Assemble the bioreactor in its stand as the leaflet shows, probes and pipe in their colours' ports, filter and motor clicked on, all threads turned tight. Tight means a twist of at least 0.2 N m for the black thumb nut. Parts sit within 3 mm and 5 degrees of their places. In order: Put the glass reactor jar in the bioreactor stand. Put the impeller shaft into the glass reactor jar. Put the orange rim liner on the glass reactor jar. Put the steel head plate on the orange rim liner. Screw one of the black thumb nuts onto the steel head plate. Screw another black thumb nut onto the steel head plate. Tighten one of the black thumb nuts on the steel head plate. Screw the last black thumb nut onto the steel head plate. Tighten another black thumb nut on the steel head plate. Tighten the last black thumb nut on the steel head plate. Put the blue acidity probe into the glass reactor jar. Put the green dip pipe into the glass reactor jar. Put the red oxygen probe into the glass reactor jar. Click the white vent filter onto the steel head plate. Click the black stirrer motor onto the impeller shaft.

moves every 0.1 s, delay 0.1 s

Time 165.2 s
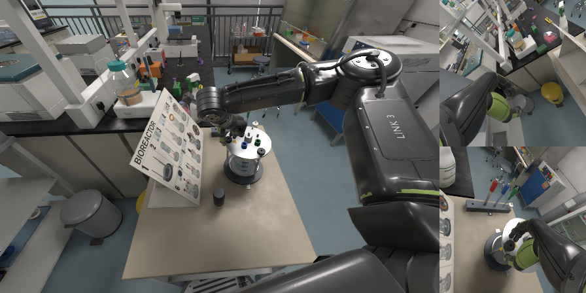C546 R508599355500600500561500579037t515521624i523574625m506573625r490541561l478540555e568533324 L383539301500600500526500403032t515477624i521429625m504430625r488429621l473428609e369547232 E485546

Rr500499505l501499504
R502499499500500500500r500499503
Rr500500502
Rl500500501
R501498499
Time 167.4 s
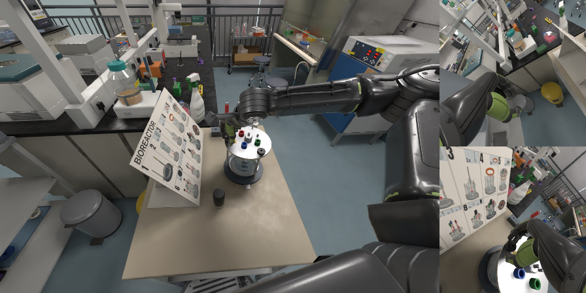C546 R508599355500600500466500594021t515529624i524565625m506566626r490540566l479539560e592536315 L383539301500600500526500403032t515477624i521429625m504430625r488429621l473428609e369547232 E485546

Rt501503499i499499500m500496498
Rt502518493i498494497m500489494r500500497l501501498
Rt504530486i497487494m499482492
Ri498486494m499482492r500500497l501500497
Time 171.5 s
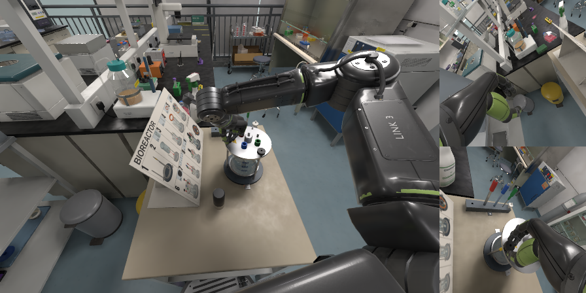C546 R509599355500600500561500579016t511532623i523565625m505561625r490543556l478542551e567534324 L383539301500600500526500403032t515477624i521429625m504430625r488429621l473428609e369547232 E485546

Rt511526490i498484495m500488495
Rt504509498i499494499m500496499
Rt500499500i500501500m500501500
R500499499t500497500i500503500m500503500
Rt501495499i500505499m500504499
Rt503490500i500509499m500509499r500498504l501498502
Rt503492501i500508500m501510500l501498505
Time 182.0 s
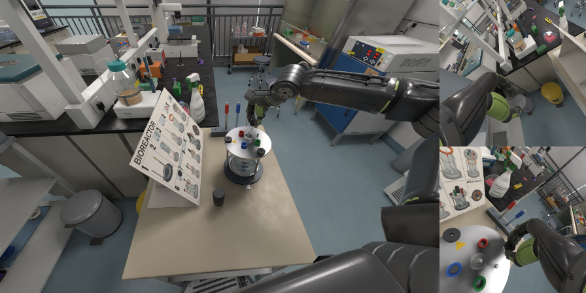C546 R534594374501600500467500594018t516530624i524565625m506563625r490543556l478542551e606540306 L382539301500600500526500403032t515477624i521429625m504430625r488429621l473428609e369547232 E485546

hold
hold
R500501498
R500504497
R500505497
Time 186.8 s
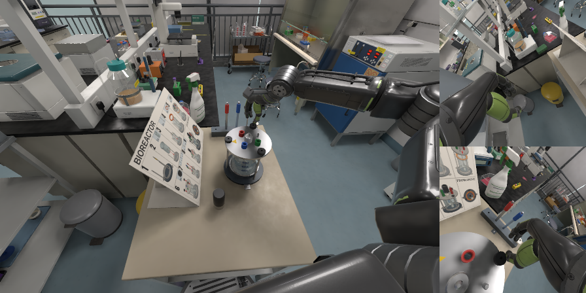C546 R535598382500600500467500594032t511528623i524574625m506575625r490541566l479539559e603541309 L383539301500600500526500403032t515477624i521429625m504430625r488429621l473428609e369547231 E485546

R490500484t502487502e499496500
R485500490t505490501
R482500497t508496501
R484499505t509501501
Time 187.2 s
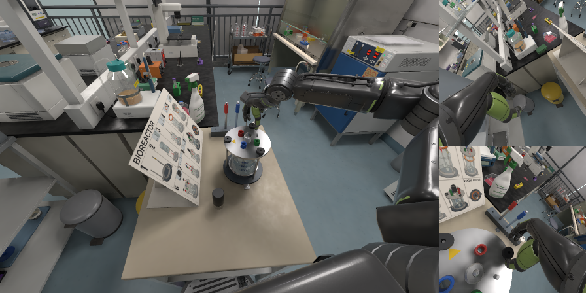C546 R530598378500600500466500594050t510510624i524574625m506575625r490541566l479539559e601540310 L382539301500600500526500403032t515477624i521429625m504430625r488429621l473428609e369547232 E485546

R488499511t508506500
R496499514t505510500
R504499514t501511499
R511499510t499508499
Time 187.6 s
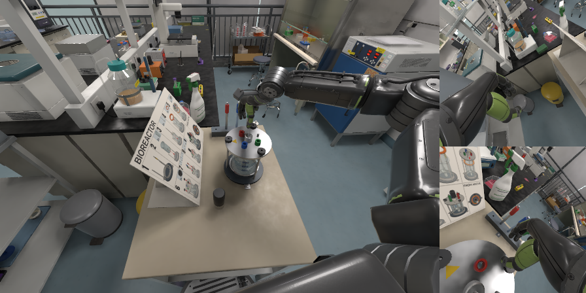C546 R528598384500600500467500594043t521516625i524574625m506575625r490541566l479539559e597540313 L383539301500600500526500403032t515477624i521429625m504430625r488429621l473428609e370547232 E485546

R516499505t496506499
R517500498t495502500
R515500492t494499500
R511500486t495495501
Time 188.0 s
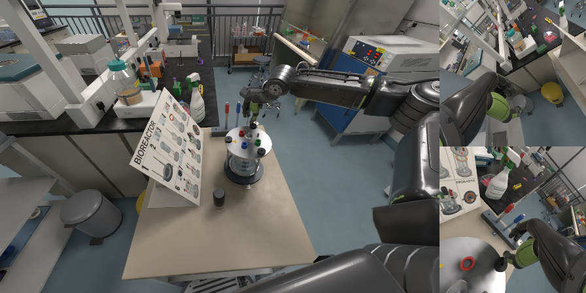C546 R534598384500600500467500594031t517528623i524574625m506575625r490541566l479539559e601541311 L383539301500600500526500403032t515477624i521429625m504430625r488429621l473428609e369547231 E485546

R505501483t496491502
R497501482t499488502e504496496
R491501484t502487502
R491499489t506489501
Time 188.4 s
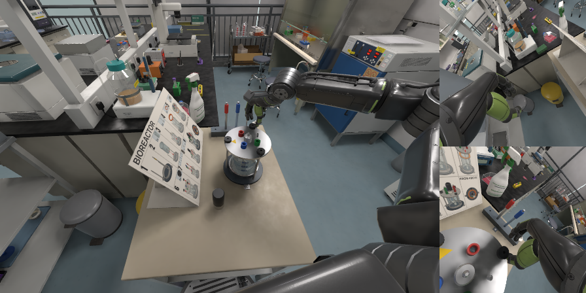C546 R534598379500600500467500594040t508519624i524574625m506575625r490541566l479539559e603540308 L382539301500600500526500403032t515477624i521429625m504430625r488429621l473428609e369547231 E485546

Rt508494501
Rt507499500
Rt505502500
Rt504504500
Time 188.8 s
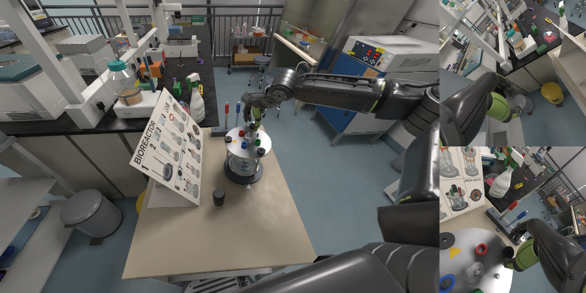C546 R533598378500600500466500594047t516512625i524574625m506575625r490541566l479539559e603540309 L382539301500600500526500403032t515477624i521429625m504430625r488429621l473428609e369547232 E485546

Rt502506500
R497499499t501507500
R490499500t500508500
R486499504t500508499
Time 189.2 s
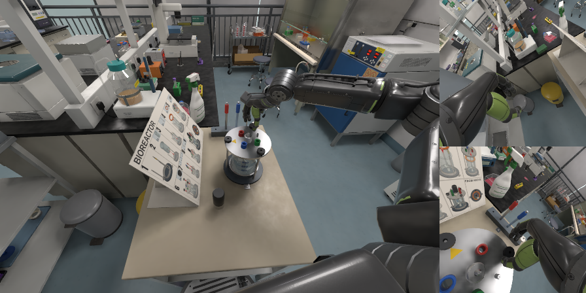C546 R531598378500600500466500594046t517513625i524574625m506575625r490541566l479539559e601540310 L382539301500600500526500403032t515477624i521429625m504430625r488429621l473428609e369547232 E485546

R487499510t500510499
R493499514t499510499
R501499515t497508499
R508499512
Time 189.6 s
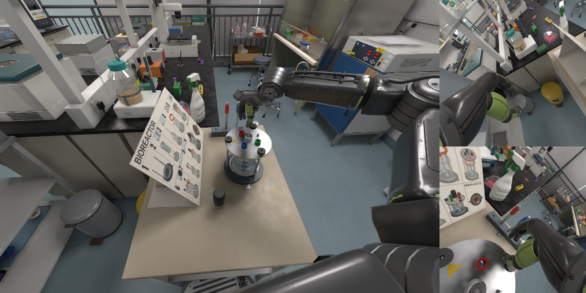C546 R528598383500600500467500594036t517523624i524574625m506575625r490541566l479539559e597540313 L383539301500600500526500403032t515477624i521429625m504430625r488429621l473428609e370547232 E485546

R513499507t498500500
R516499501t499496501
R515499495
R512500489t499493501
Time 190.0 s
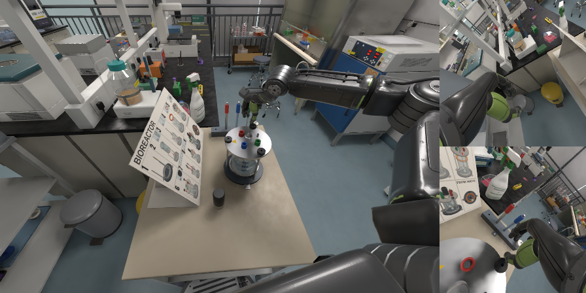C546 R533598385500600500467500594033t515526624i524574625m506575625r490541566l479539559e600541311 L383539301500600500526500403032t515477624i521429625m504430625r488429621l473428609e369547232 E485546

R507501485t500491501
R501501482t501489501
R493500482t503488501
R486500487t506490501
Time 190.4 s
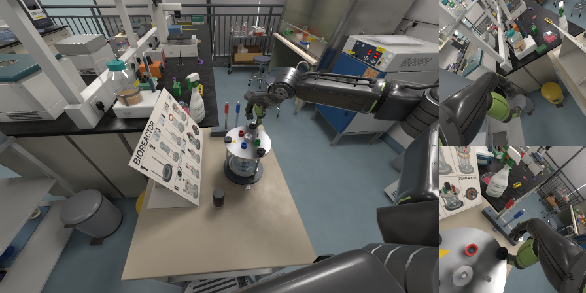C546 R534599379500600500467500594041t509518624i524574625m506575625r490541566l479539559e603541308 L382539301500600500526500403032t515477624i521429625m504430625r488429621l473428609e369547231 E485546

R482499495t508494501e489496508
R482499502t507500500e487494509
R487498509t504504500
R494499513t502506500
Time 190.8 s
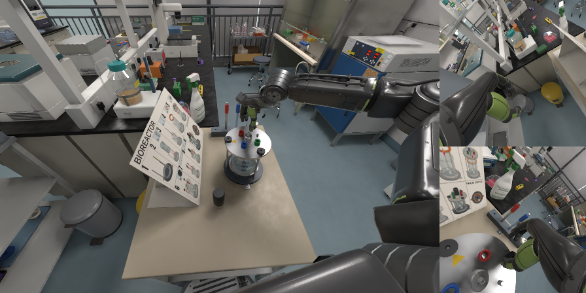C546 R528599380500600500466500594047t518512625i524574625m506575625r490541566l479539559e599540312 L382539301500600500526500403032t515477624i521429625m504430625r488429621l473428609e369547232 E485546

R502499514t500506500
R508499511t498506499
R514499508t496505499
R517500502t494503499
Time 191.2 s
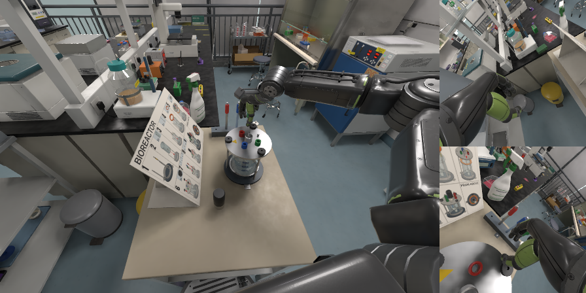C546 R530598385500600500467500594038t521521624i524574625m506575625r490541566l479539559e598540313 L383539301500600500526500403032t515477624i521429625m504430625r488429621l473428609e369547232 E485546

R518501495t493500500
R514501489t494496501
R510501484t495492501
R502501482t498490502
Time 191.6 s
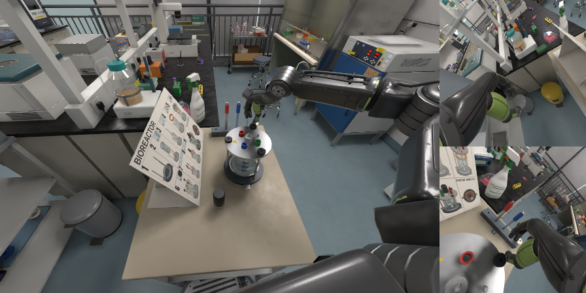C546 R535598382500600501467500594032t512527623i524574625m506575625r490541566l479539559e602541309 L383539301500600500526500403032t515477624i521429625m504430625r488429621l473428609e369547231 E485546

R493501483t501488502
R487500487t504490502
R483499494t507494501
R483499501t509499500e487495509
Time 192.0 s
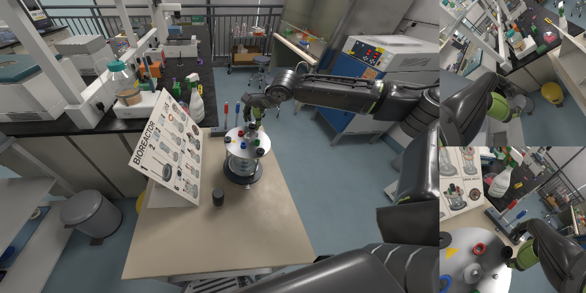C546 R531599378500600500466500594048t509511625i524574625m506575625r490541566l479539559e601541310 L382539301500600500526500403032t515477624i521429625m504430625r488429621l473428609e369547232 E485546

R485499508t509504500
R492499513t507509500
R500499515t504512499
R508499512t500511499
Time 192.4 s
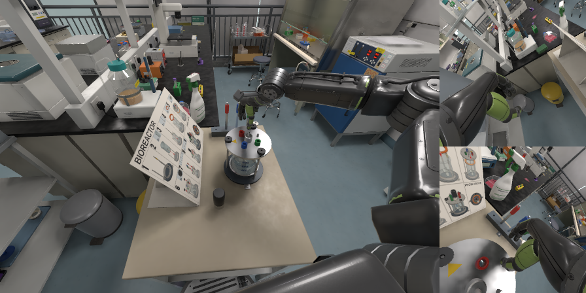C546 R528599383500600500467500594044t520515625i524574625m506575625r490541566l479539559e598540313 L382539301500600500526500403032t515477624i521429625m504430625r488429621l473428609e370547232 E485546

R513499508t497508499
R516499502t496504500
R516500495t495500500
R513500488
